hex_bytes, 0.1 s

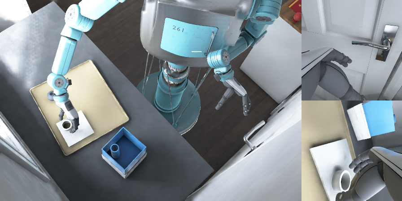R -290 1413 485, -31 88 -35, 74 0 -67, 63, tips 16 8 124, 21 86 126, 4 86 126. L 415 1201 488, -13 72 -68, -98 0 18, 96, tips 15 12 123, 21 -106 124, 4 -106 125. Base. Camera 1460, 6 92 40, 100 -7 0

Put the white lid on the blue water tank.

81480282C80080080069B8028198008007E28008007E6800800800800800800800000800800800800800800800800800800800800
